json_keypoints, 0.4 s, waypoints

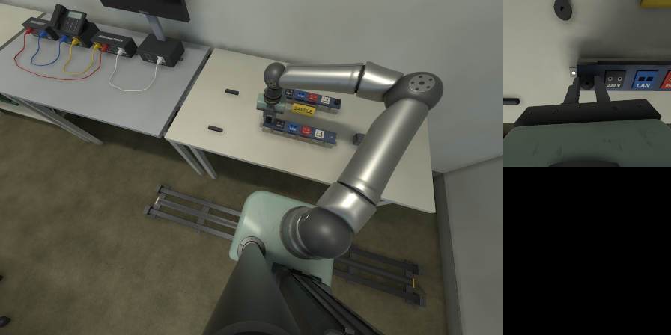R 469 232 59, 0 0 -100, 9 -100 0, 26. Base. Camera -14 166 688, 35 11 -93, 29 -96 0
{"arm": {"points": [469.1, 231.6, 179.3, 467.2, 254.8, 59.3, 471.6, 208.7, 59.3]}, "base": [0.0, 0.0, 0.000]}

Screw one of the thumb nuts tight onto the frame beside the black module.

{"arm": {"points": [469.0, 231.6, 177.2, 476.9, 238.0, 57.3, 461.8, 225.0, 57.2]}, "base": [0.0, -0.1, 0.000]}
